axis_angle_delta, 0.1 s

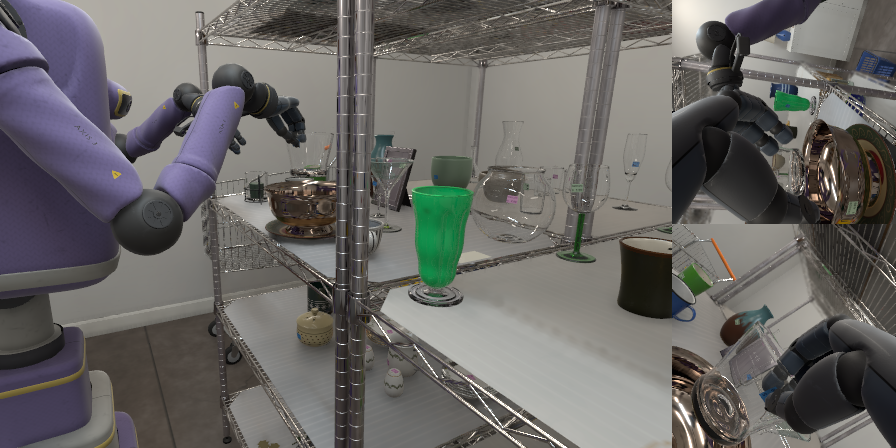R 538 -102 598, 57 10 -82, 65 56 52, 0, tips 17 33 105, 26 45 107, 7 45 107. L 455 59 575, 59 -33 -74, 18 94 -28, 54, tips 17 -5 106, 26 -75 107, 7 -75 107. Camera 166 -955 643, 47 85 -24, 88 -48 1

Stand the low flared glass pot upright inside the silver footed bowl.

right position: 0.0 0.0 0.1; rotation: 0.63 -0.73 0.27 0.2; thumb: 0.4 2.7 -1.3; index: 0.0 -2.2 -1.5; middle: 0.0 -1.3 -0.7
left position: 0.0 0.0 0.0; gripper: 5.4; thumb: 0.0 0.0 0.0; index: 0.0 0.0 0.0; middle: 0.0 0.0 0.0
